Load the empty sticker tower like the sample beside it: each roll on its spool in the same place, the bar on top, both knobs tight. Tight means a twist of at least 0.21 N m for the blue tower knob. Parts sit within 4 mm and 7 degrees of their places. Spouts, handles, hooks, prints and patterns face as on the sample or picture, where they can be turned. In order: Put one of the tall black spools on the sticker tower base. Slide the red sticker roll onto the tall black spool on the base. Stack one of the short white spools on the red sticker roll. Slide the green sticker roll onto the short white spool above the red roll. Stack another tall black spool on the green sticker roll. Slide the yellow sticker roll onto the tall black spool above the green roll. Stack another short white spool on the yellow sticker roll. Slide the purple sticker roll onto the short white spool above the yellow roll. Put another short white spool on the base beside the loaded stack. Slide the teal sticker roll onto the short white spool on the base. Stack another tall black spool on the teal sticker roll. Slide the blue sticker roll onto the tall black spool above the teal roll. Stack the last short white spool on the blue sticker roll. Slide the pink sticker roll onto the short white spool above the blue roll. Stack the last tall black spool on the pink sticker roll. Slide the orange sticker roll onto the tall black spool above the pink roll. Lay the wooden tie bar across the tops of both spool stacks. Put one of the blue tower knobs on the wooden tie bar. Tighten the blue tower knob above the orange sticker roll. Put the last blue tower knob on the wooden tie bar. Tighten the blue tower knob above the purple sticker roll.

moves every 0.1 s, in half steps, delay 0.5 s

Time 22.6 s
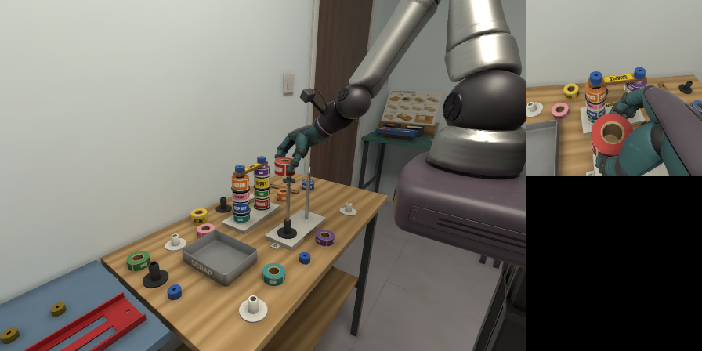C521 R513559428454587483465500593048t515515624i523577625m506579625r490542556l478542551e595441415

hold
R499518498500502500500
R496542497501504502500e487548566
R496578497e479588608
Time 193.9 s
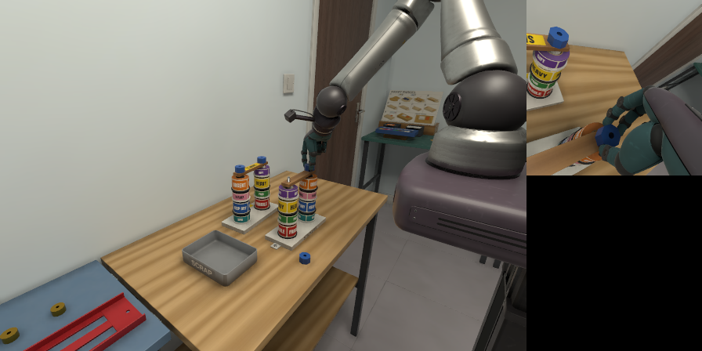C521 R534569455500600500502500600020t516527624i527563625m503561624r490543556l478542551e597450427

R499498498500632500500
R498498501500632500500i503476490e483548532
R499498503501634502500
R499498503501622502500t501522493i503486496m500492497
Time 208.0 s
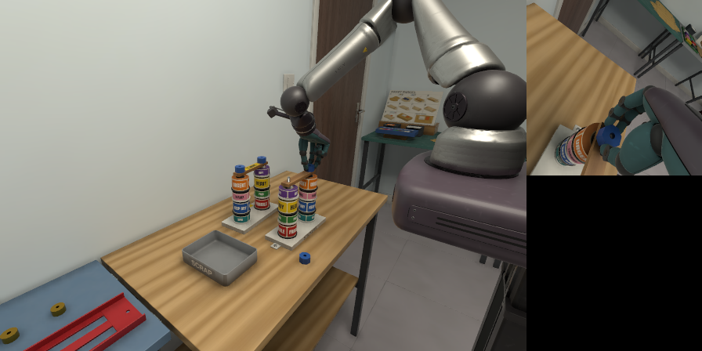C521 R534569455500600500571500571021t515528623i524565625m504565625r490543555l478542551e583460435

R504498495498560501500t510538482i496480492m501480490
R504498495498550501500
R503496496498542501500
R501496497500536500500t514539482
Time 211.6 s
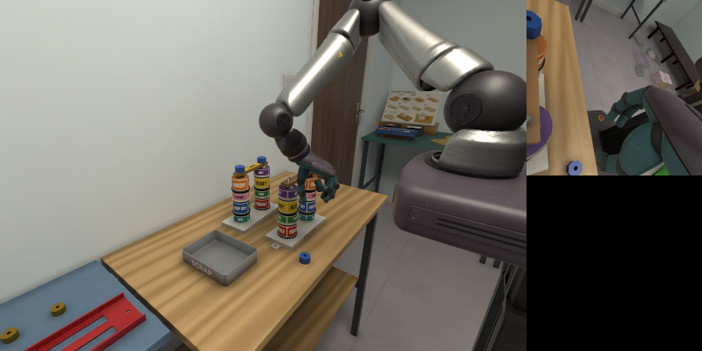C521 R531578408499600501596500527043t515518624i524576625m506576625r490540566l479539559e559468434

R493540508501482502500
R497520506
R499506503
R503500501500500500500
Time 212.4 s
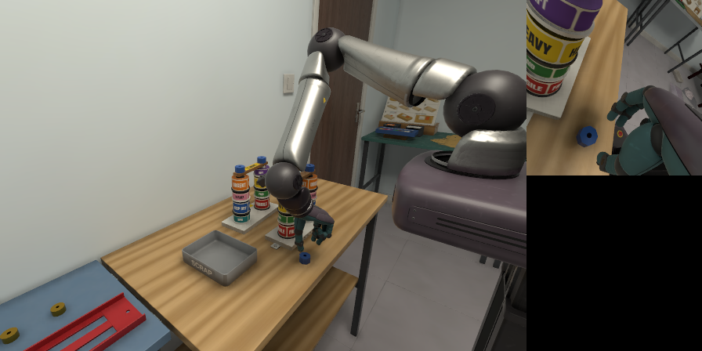C521 R527604400499600500578501562043t515518624i524576625m506576625r490540566l479539559e537487430

R503498501
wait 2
R501520506
R498542514499500498500t500505500i500496500m501496500
R498558517e488552508
R497560515t500505500i500496500m500496500
R497548508t500505500i500497500m500495500
R500532504t500504500i500496501
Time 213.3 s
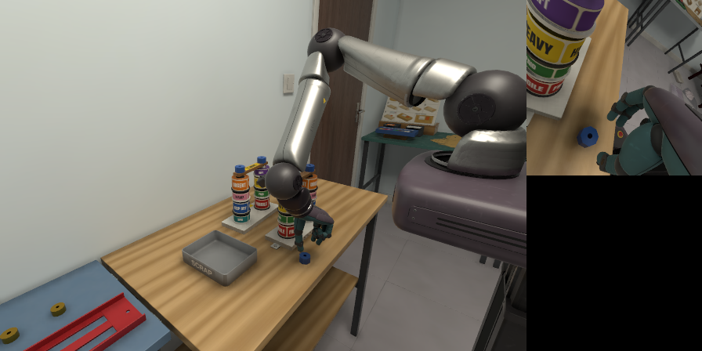C521 R527604400499600500578501562043t515518624i524576625m506576625r490540566l479539559e537487430

R501514502t500504500m500496501
Rt500505500i500495500m500495500
R500500500t500501500i500493500m500495500
Rt500502499i499498499m500499499
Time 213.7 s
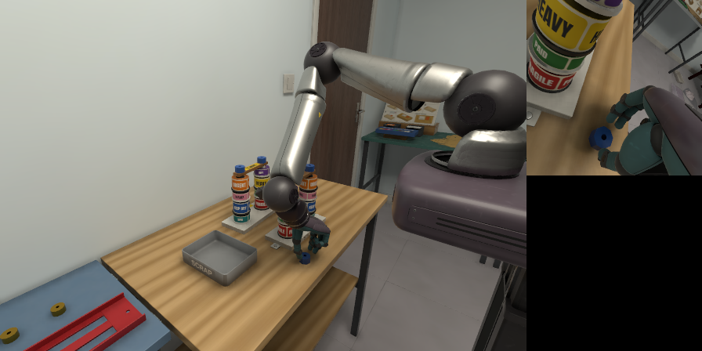C521 R526614403500600500578500562034t515523625i524571625m506571625r490540566l479539559e535494431

Rt501509498i499497499m500497499r500500499l500500499
R502498499t502516496i499495498m500496498r500500497l501500497
R503490501500494500500t502518495i499492498m499493497
R503478501500486500500r500500497l501501497
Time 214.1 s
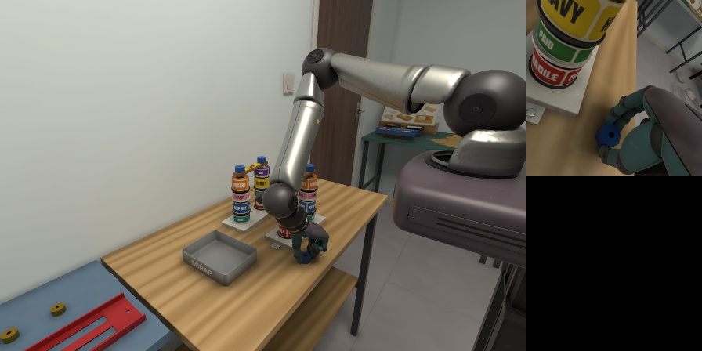C521 R526617403500600500578500562026t515526625i524568626m507566626r490540566l479539559e534498431

R503464501500474500500i499490498r500500497l501501497
R501452502500466500500t502515496m500493498r500500497
R500444504500460500500i498490497r500500497l500500498
R499440507500456500500
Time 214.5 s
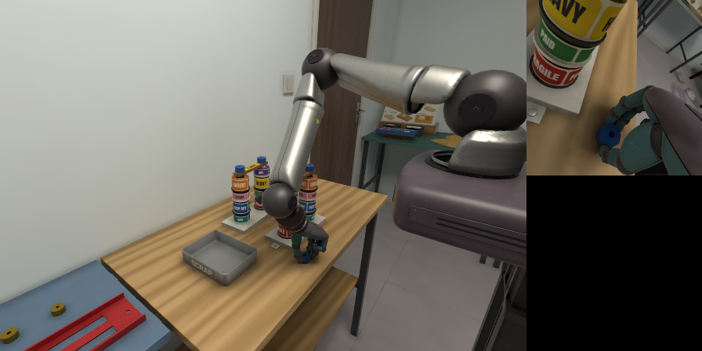C521 R526617403500600500578500562024t515528624i524567626m507566625r490540564l479539558e534498431

R498438510500454500500r500501497l500500498
R498436510500454500500
R499436512500454500500e534434491
R499436512500454500500m500494498r499501499l500501499e541434492
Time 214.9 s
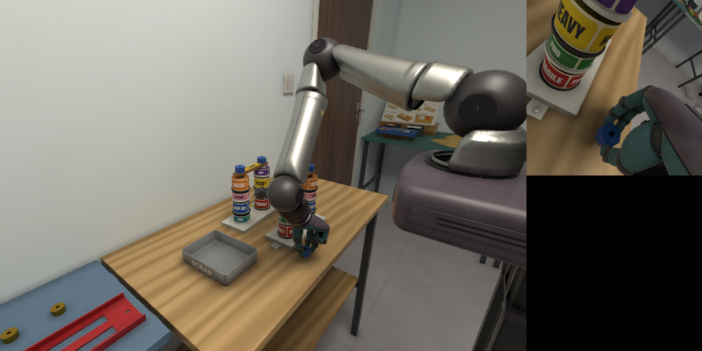C521 R525611403500600500567501574022t514528624i525567626m506565625r490540560l479540554e535492430

R498438513500452500500e546434492
R498438513500452500500
R498438513500454500500r500502499l500501499
R498436513500454500500
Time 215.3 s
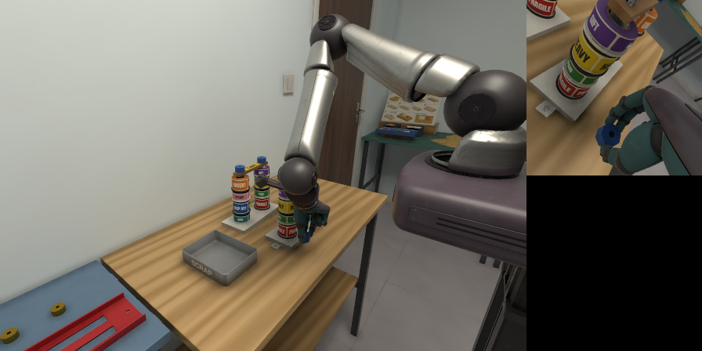C521 R525600405500600499545501590022t514528624i524567625m506564625r491541557l479540552e538481428

R498436513501454502500
R497438515501454502500
R497438515500454500500
R496438518500454500500
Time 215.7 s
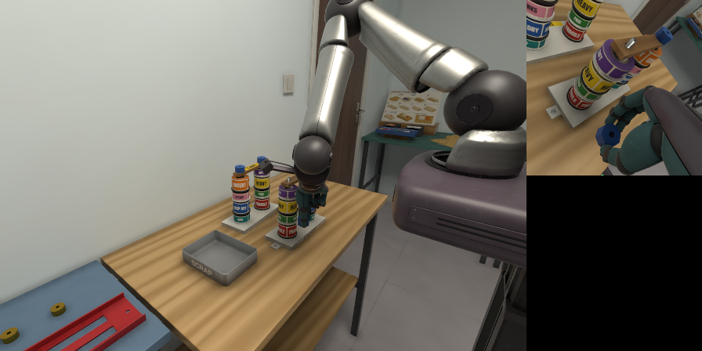C521 R524589407500600499517501599023t514528624i524567625m506565625r490542557l478541551e546469426

R495440521500452500500e598432458
R494440523500452500500e599438451
R493444526500454500500
R491444530500454500500
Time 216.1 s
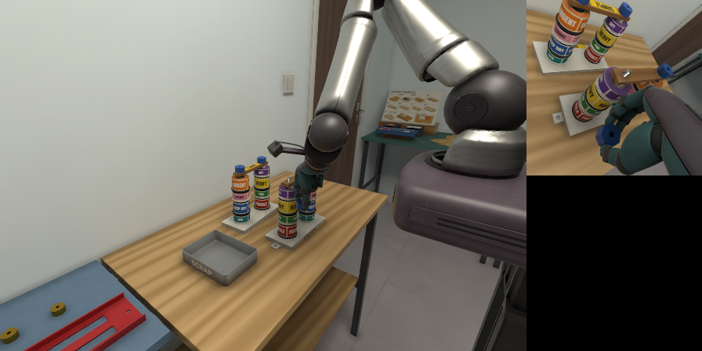C521 R523578410500600500489500599023t514528624i524567625m506565625r490543556l478542551e557455422

R489450535499454503500
R487454540499452503500
R485464549498452501500
R482474552500454500500
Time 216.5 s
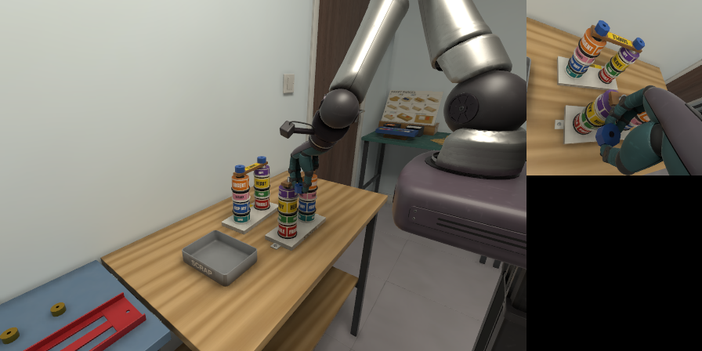C521 R522567413501600500461501592023t514528624i524567625m506565625r490543556l478542551e574443415

R482486552500458500500
R486494548501462502500
R491500539501470502500
R494502528501478502500
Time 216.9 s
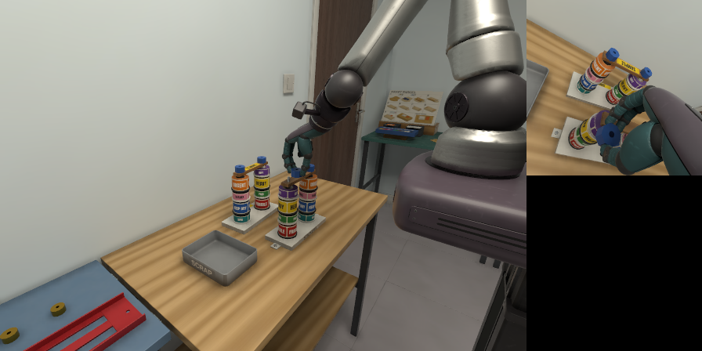C521 R519559420500600500437501577023t514528624i524567625m506565625r490543556l478542551e587435404

R494500514
R498500505e501504506
Re501502502
R502498499500500500500e501502502
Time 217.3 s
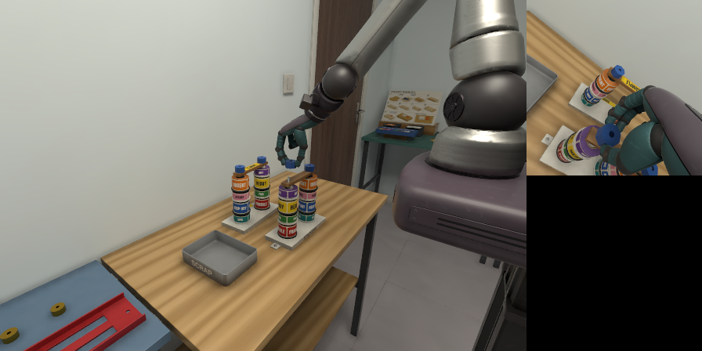C521 R516557429501600500419501559023t514528624i524567625m506565625r490543556l478542551e591434402

Re501500502
R502498499
hold
R502504499
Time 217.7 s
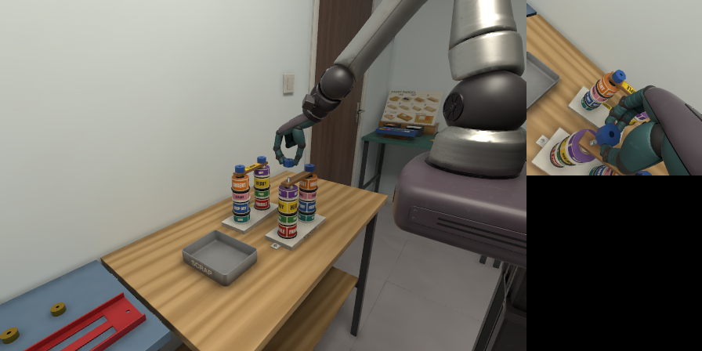C521 R515557431500600500415500553023t514528624i524567625m506565625r490543556l478542551e592435405

R504520500
R505536502
R505542502498500501500
R503536501
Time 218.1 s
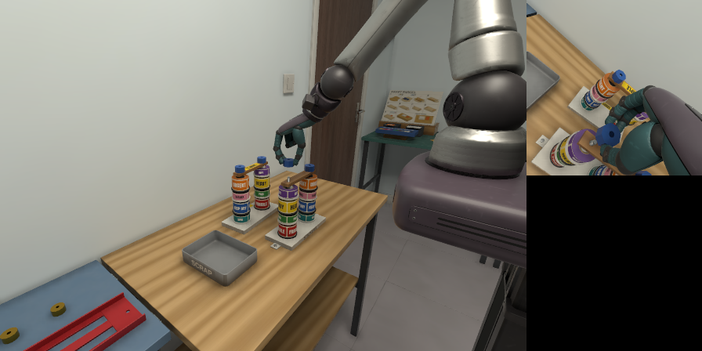C521 R515557431500600500415500553023t514528624i524567625m506565625r490543556l478542551e592435405

R502526499
R501518497
R502516499
R502518499e509526531
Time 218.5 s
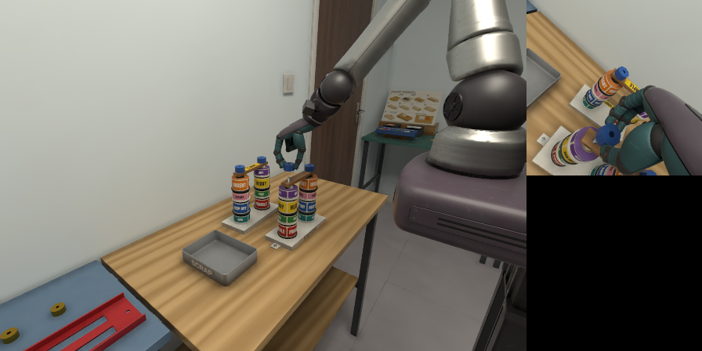C521 R516561432501600500415501553023t514528624i524567625m506565625r490543556l478542551e593438411

R502514499
R502510499
hold
hold
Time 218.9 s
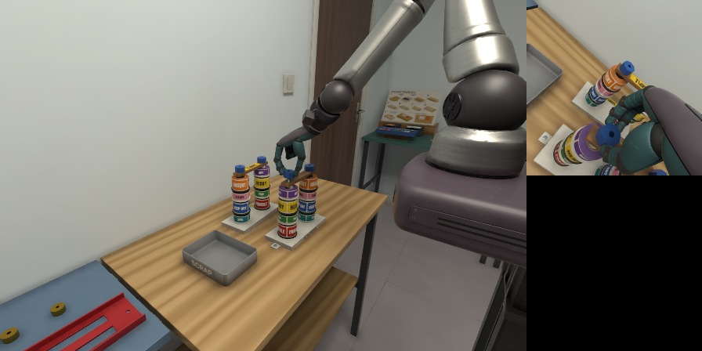C521 R516566432500600499415501553023t514528624i524567625m506565625r490543556l478542551e595444420

hold
R500502496502514499500t503526491i498485496m500489496r500500501l500500501
R499502494503528501500t505539482i497478492m500483492
R498502492503548501500t506542479i497477491m499481491
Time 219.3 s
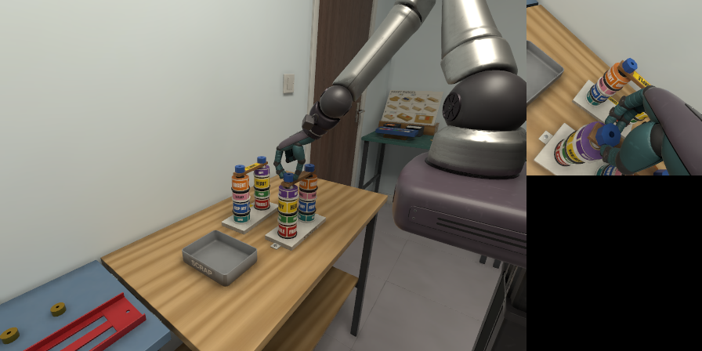C521 R516568432500600499415501553022t514528624i524567625m506564625r490543556l478542551e596448424

R499502494500564500500t508542479i497477491r500500499
R500502496500588500500m499480491e430510509
R501500497500608500500t512541479
R501500497500624500500e397528515
R500500496500628500500
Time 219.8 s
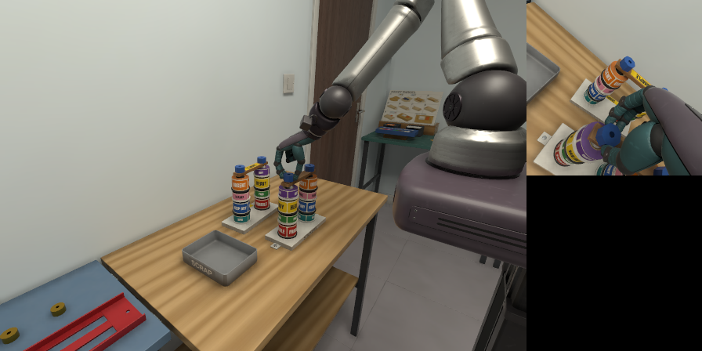C521 R516568432500600500419500558021t513529624i524566625m506564625r490543557l478542551e595448425

R500500496500630500500t514541479i494478491m499480490l501500499
R501500497500630500500
R499500498500632500500e426548514
R499500498500632500500t514542478
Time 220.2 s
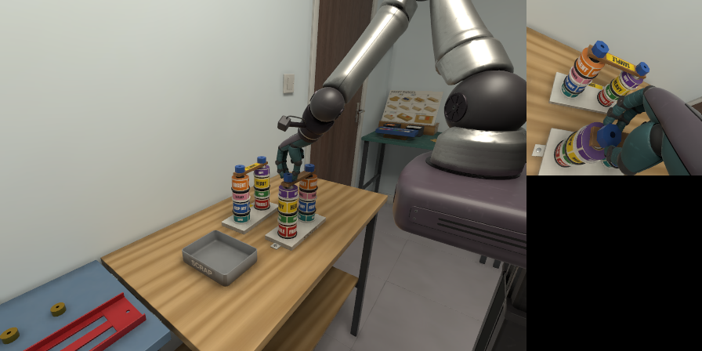C521 R515568431499600500455499589019t509530623i526564625m506564625r490543556l478542551e585450426

R499500498500632500500
R500500500500630500500
R500500500498630501500
R500500500498626501500t511533486i495482493m498484493
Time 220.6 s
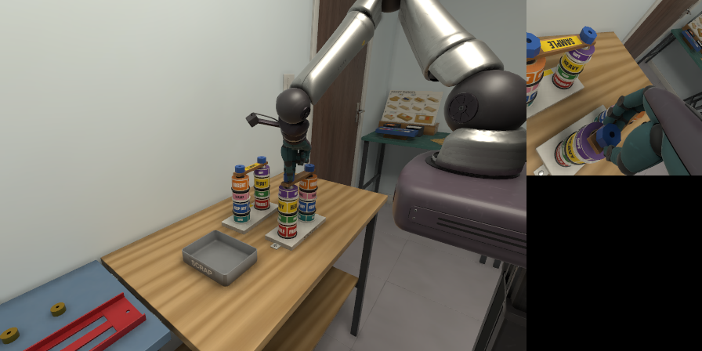C521 R516568431499600501530500595020t510530624i526564625m508564625r490543556l478542551e568456428

R503500501500608500500t503512497i498494498m499494498
R503500501500582500500t499499500i500501500m500501500
R504500500500548500500t498497500i501502500m501504500
Rt500496500i501505500m501505500
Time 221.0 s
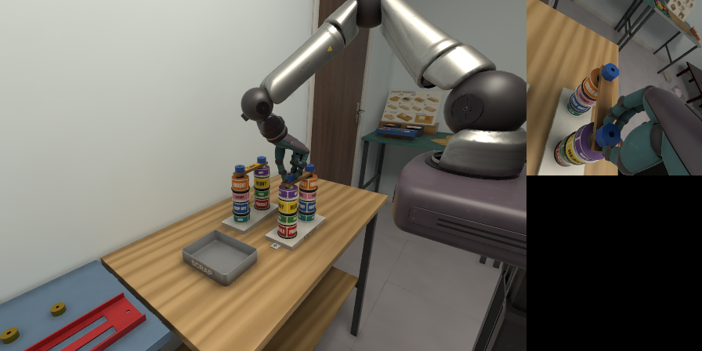C521 R515568431500600501589499545020t512530624i526565625m508564625r490543556l478542551e559463431

Rt503491500i499509500m500509500r500498504l501498502
Rt504492500i498505500m499506500r500499504l500498505
Rt503496500r500498507l500499504
R500500500501496502500t501500500m499500500l500499506
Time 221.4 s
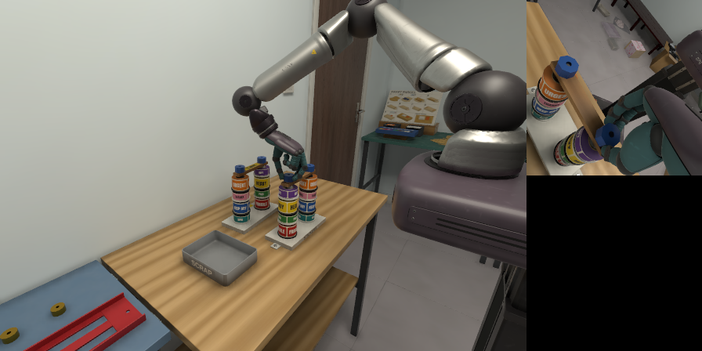C521 R515568431501600500598500481023t512528624i526566625m507565625r490543556l478542551e559468434

R502500499501476502500t500502500r500500503
R502498499500450500500r500500502
R502498499500418500500t500501500r500500502e490490489
R502498499500392500500l500500501
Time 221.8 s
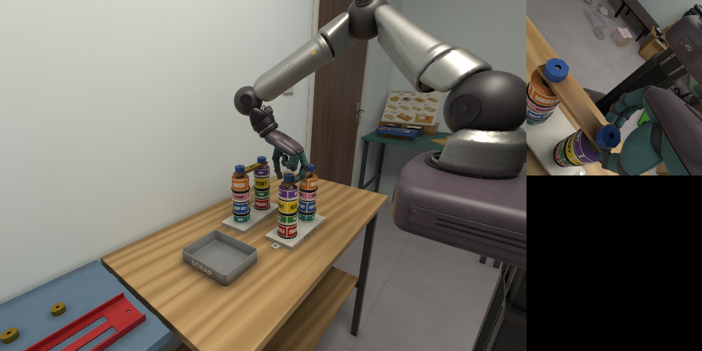C521 R515569431501600500596500472039t514519624i525574625m508573625r490541559l479540553e560468435

R502498499500378500500r500500501
R502498499502372499500r500500501
R502498499502372499500
R502498499502372499500
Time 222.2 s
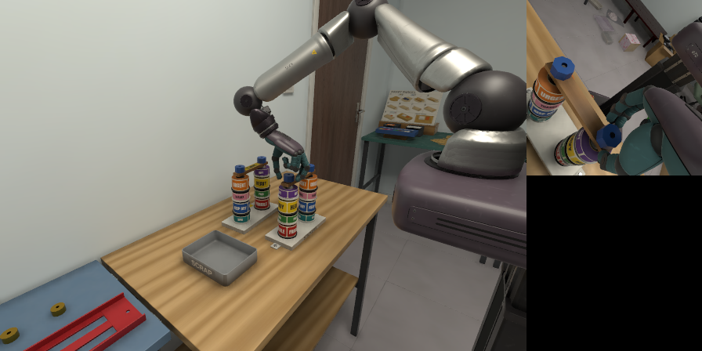C521 R515569431500600500599500484038t515520624i524573625m507573625r490541564l479539559e560468434

R502498499500372500500e557460488
R502498499500372500500
R502498499500372500500
R504498498500374500500e595464491
